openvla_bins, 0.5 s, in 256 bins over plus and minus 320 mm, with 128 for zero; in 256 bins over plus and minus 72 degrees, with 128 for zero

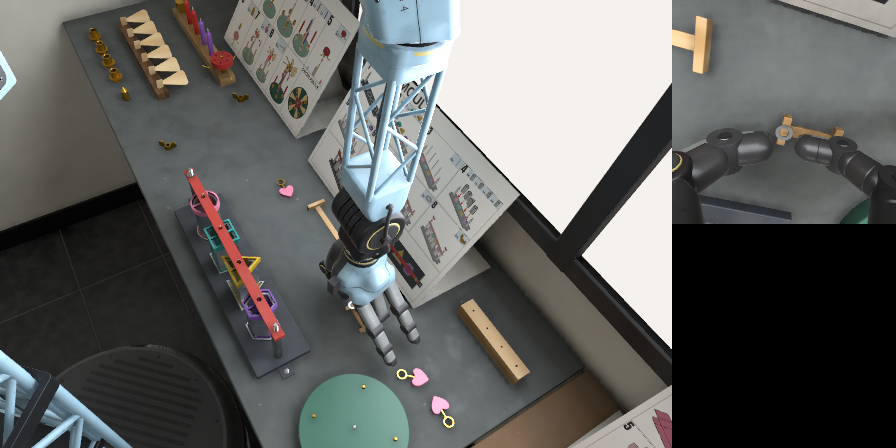R 31 145 979, -5 57 82, 67 63 -39, 17, tips 0 -21 158, 30 124 157, 0 19 160, -30 125 157. Camera 905, 6 -57 -82

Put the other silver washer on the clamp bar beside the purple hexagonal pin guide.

128 130 132 128 128 128 28 128 128 128 128 128 128 128 128 128 128 128 128
